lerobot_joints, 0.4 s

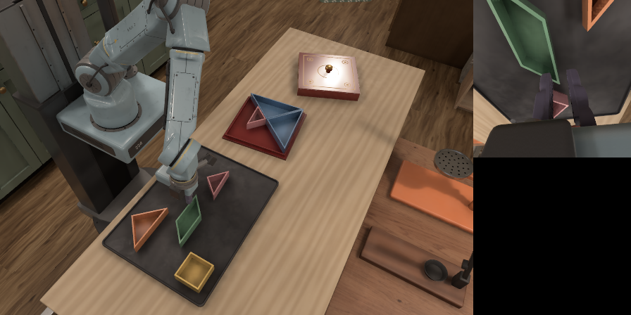R joints -13 43 -47 120 39 46 9, 463 -165 76, 0 0 -100, -100 0 0, 17. Torso joints 532. Base. Camera 818 -542 881, -30 55 -78, 87 50 1
{"j1.pos": -12.5, "j2.pos": 43.2, "j3.pos": -47.0, "j4.pos": 119.9, "j5.pos": 39.1, "j6.pos": 46.1, "j7.pos": 8.8, "grip.pos": 24, "t1.pos": 531.7, "forward.pos": 0.0, "left.pos": 0.0, "turn_left.pos": 0.0}

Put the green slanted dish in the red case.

{"j1.pos": -7.8, "j2.pos": 45.4, "j3.pos": -45.8, "j4.pos": 117.3, "j5.pos": 39.3, "j6.pos": 46.2, "j7.pos": 6.5, "grip.pos": 24, "t1.pos": 531.8, "forward.pos": 0.0, "left.pos": 0.0, "turn_left.pos": 0.0}
